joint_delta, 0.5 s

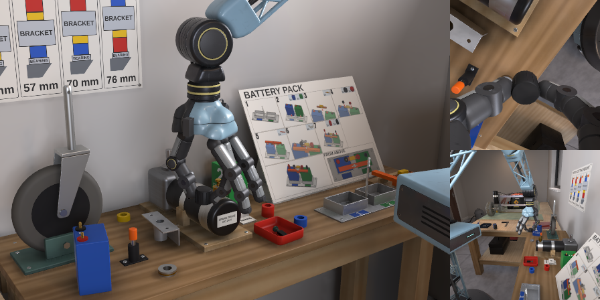R joints -6 45 60 113 -51 52 -130, 442 459 912, 1 1 -100, -73 -68 -1, 26, tips 0 -25 175, 30 102 173, 0 24 178, -30 99 174. Torso joints 468. Camera -509 786 1286, 89 -35 -28, -36 -93 1

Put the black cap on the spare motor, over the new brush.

R611523549467492559238485t500516494i500494503m500473489r500496503
